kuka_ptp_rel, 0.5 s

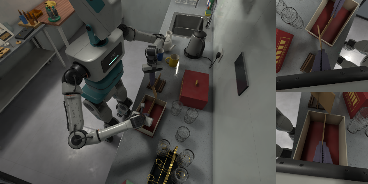R joints 50 47 -63 103 -89 65 -48, 428 -79 58, -3 61 -79, 100 5 0, 2. L joints 58 42 -56 133 -108 101 31, 366 119 150, 17 -19 -97, -74 -68 0, 2. Torso joints 377. Base. Camera 611 -519 1000, -29 50 -81, 87 48 -1

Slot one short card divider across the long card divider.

R: PTP_REL {A1 0.04, A2 0.02, A3 0.01, A4 0.09, A5 -0.01, A6 0.02, A7 0.09}
R: GRIP(0.0)
L: PTP_REL {A1 12.31, A2 -14.69, A3 -15.61, A4 -8.79, A5 -4.59, A6 -1.04, A7 29.18}
L: GRIP(0.3)
